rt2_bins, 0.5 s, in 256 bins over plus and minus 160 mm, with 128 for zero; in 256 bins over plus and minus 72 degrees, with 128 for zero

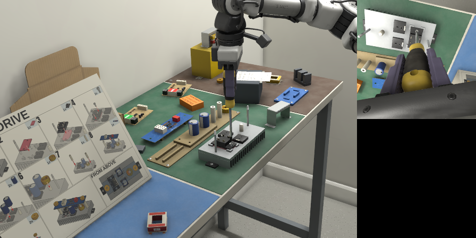R 602 209 206, 0 0 -100, -74 67 0, 31. Base. Camera -306 831 697, 79 -41 -46, -49 -87 -7

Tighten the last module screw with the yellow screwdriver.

0 129 129 128 127 129 143 204 128 128 128
